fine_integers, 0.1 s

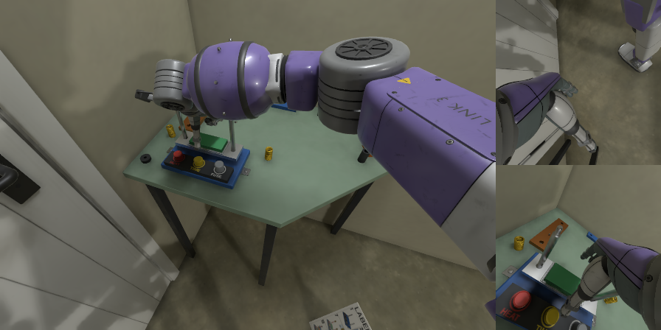R 639 -39 897, 0 0 -100, 83 -55 0, 71, tips 15 -12 123, 16 106 124, 6 43 77, -10 40 66. L -34 331 403, -62 17 -76, -78 -7 62, 96, tips 15 12 123, 21 -106 124, 4 -106 125, -13 -107 122. Base. Head -16 50. Camera 161 -21 1306, 62 -17 -77, -27 -96 0
63868,-3935,89655,27636,14864,56,7142,1534,-1200,12309,1577,10576,12373,617,4307,7718,-984,4024,6550,-3442,33105,40347,18992,-18821,-8530,9600,1510,1204,12307,2108,-10571,12422,399,-10625,12529,-1252,-10687,12156,0,0,0,-2709,8722

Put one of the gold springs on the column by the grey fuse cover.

63832,-4117,90856,27507,15105,251,6706,1434,-700,12409,1477,10076,12473,582,4357,7405,-989,4078,6486,-3442,33080,40360,18993,-18821,-8530,9600,1510,1202,12308,2108,-10568,12423,399,-10622,12529,-1252,-10688,12155,13,9,0,-2719,8722
